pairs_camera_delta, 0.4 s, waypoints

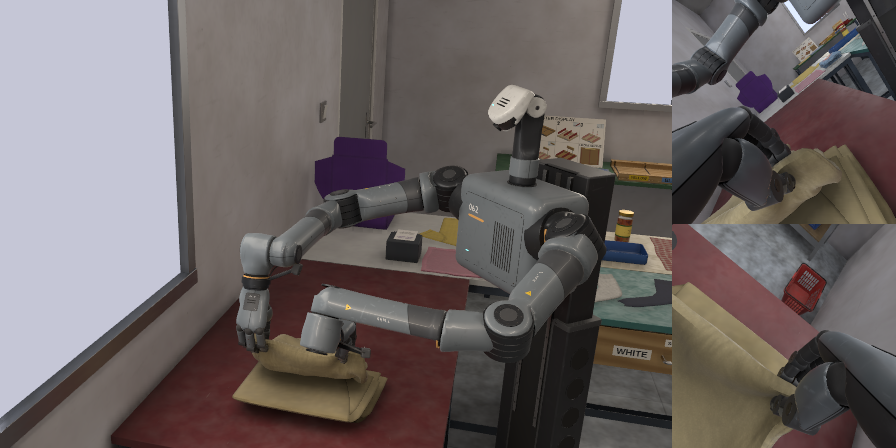R -168 274 1564, 7 76 64, -23 64 -73, 3, tips 18 39 122, 25 59 124, 6 58 124, -13 54 121. L 21 295 1521, 6 75 66, -23 65 -72, 4, tips 15 -38 122, 25 -58 125, 6 -58 125, -13 -52 121. Base. Camera 911, 3 -95 -32

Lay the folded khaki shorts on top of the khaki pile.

R: position x=-10 y=+45 z=-19 rotation rx=+2.2 ry=+0.3 rz=-0.4 grip=-3 thumb thumb_x=+3 thumb_y=+24 thumb_z=-11 index index_x=-1 index_y=-17 index_z=-7 middle middle_x=+0 middle_y=-8 middle_z=-4 ring ring_x=+0 ring_y=-1 ring_z=+0 | L: position x=-9 y=+45 z=-18 rotation rx=+2.3 ry=+0.5 rz=-0.7 grip=-4 thumb thumb_x=+6 thumb_y=-26 thumb_z=-12 index index_x=-2 index_y=+18 index_z=-8 middle middle_x=+0 middle_y=+11 middle_z=-5 ring ring_x=+0 ring_y=+5 ring_z=-2 | base forward=+0 left=+0 turn_left=+0.0
